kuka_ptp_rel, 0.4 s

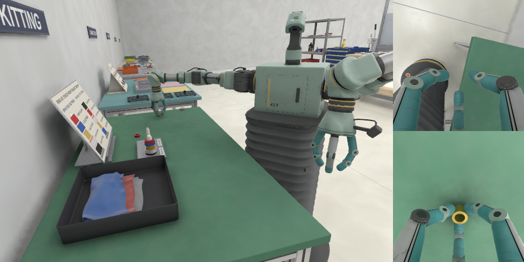R joints 97 115 -93 55 -131 111 -9, 29 -818 23, 0 0 -100, -5 100 0, 20, tips 0 -15 146, 17 10 146, -17 11 146. L joints 131 42 -127 116 -98 79 42, 468 220 140, 17 0 -99, 99 0 17, 38, tips 0 27 146, 23 -13 146, -23 -13 146. Torso joints 309. Base. Camera 1137 245 481, -77 -53 -37, -55 83 -5

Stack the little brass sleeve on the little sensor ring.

R: PTP_REL {A1 0.94, A2 -0.12, A3 1.85, A4 -0.17, A5 -3.37, A6 2.86, A7 -1.74}
R: GRIP(5.7)
R: SET_index({index_x -0.2, index_y 1.4, index_z 0.0})
L: PTP_REL {A1 -0.50, A2 0.01, A3 -0.14, A4 0.25, A5 -0.47, A6 -0.49, A7 0.59}
L: GRIP(37.5)
SET_torso({t1 4.6})
